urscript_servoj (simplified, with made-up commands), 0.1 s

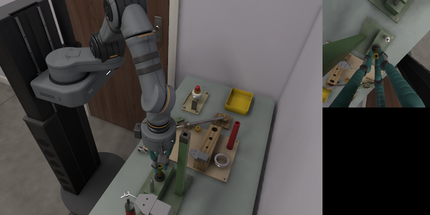R joints -28 66 39 108 -9 37 152, 488 -158 118, 2 -1 -100, -34 -94 0, 19. Torso joints 799. Base. Camera 654 -574 805, -26 68 -68, 93 36 0
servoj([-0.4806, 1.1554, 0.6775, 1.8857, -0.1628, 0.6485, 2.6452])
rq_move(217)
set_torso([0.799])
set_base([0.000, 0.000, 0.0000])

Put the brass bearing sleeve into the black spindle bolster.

servoj([-0.4873, 1.1641, 0.7147, 1.8862, -0.1494, 0.6041, 2.6541])
rq_move(235)
